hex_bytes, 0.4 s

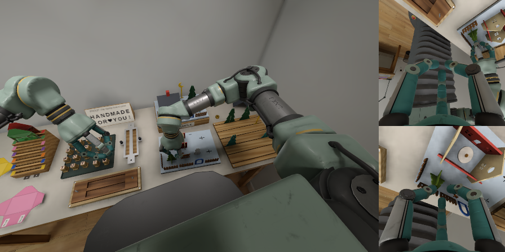R -71 589 305, -3 100 -1, 98 3 19, 24, tips 0 -20 146, 18 10 147, -17 10 147. L -275 427 220, 49 83 -28, 12 25 96, 14, tips 0 15 147, 13 -7 146, -13 -7 147. Base. Head -20 52. Camera 671, 0 79 61, 100 0 0

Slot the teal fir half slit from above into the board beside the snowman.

81E8EF6637E27FD874D31800800800800800800800800800800800800800800800E61800800800800800800800800800800800800800800
